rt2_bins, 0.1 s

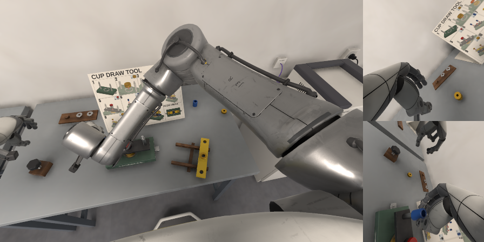R 499 233 1000, 24 -25 -94, 74 68 1, 20, tips 15 31 134, 26 68 135, 7 65 135, -11 47 60. L 554 498 1042, 32 18 -93, -94 13 -30, 44, tips 14 -21 134, 25 -80 135, 7 -81 135, -11 -44 71. Base. Camera 128 -10 1555, 59 -12 -80, -20 -98 0

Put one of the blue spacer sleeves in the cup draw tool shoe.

0 128 128 120 128 128 128 242 128 128 128 128 128 128 128 128 128 128 128 128 128 128 128 128 128 128 148 128 128 128 128 128 128 128 128 128 128 128 128 128 128 128
